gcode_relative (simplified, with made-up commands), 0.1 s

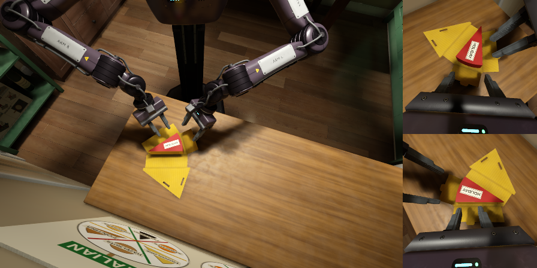R 470 -129 77, 40 31 -86, 60 -80 0, 38. L 481 -21 77, 29 -47 -84, -88 -48 -3, 70. Base. Camera 767 -8 750, -37 4 -93, 7 100 2

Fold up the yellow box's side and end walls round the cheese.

T1 G91 G1 X4.3 Y1.1 Z1.6 A0.2 B-0.5 C1.8 S0.0
T2 G91 G1 X-4.6 Y-3.0 Z-2.8 A-0.9 B-0.4 C3.8 S79.0
